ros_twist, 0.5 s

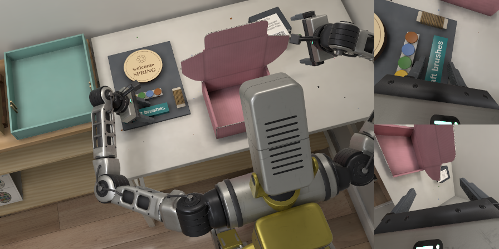R 404 -193 368, 61 14 -78, 79 0 62, 110. L 504 267 25, -2 -60 -80, -100 3 0, 55. Base. Camera -271 256 1446, 43 -7 -90, -28 -96 -6

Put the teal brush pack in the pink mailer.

right_twist: {linear: {x: 0.000, y: 0.000, z: 0.000}, angular: {x: 0.00, y: 0.00, z: 0.00}}
right_gripper: {position: 0.110}
left_twist: {linear: {x: 0.000, y: 0.000, z: 0.004}, angular: {x: 0.00, y: 0.00, z: 0.00}}
left_gripper: {position: 0.024}
cmd_vel: {linear: {x: 0.000, y: 0.000}, angular: {z: 0.000}}
